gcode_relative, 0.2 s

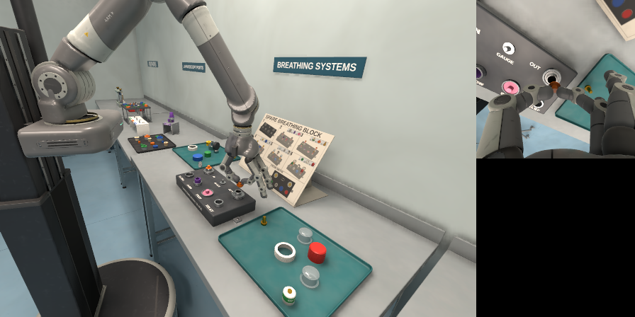R 563 -137 108, 1 -1 -100, 77 -64 2, 4, tips 0 -16 158, 30 98 176, 0 11 160, -30 95 176. Base. Camera 355 -786 487, 26 88 -39, 96 -27 4

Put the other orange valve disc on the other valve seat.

G91 G1 X-4.2 Y4.1 Z-8.3 A0.0 B0.0 C0.0 S0.0
